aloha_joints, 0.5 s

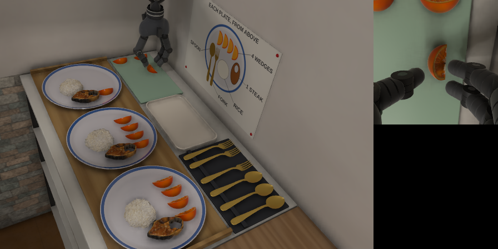R joints 82 23 -101 59 -74 0 156, 951 -210 54, 0 -1 -100, 87 -49 0, 28, tips 0 -26 176, 15 25 178, -15 25 178. Torso joints 852. Base. Camera -2 -874 771, 67 34 -66, 54 -84 12
[1.429, 0.399, -1.765, 1.029, -1.295, 0.004, 2.726, 0.19, 0.000, -0.026, 0.176, 0.015, 0.025, 0.178, -0.015, 0.025, 0.178, 0.852, 0.000, 0.000, 0.000]

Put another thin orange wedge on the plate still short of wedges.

[1.415, 0.390, -1.769, 1.018, -1.269, 0.000, 2.688, 0.13, 0.000, -0.022, 0.176, 0.015, 0.020, 0.178, -0.015, 0.020, 0.178, 0.852, 0.000, 0.000, 0.000]
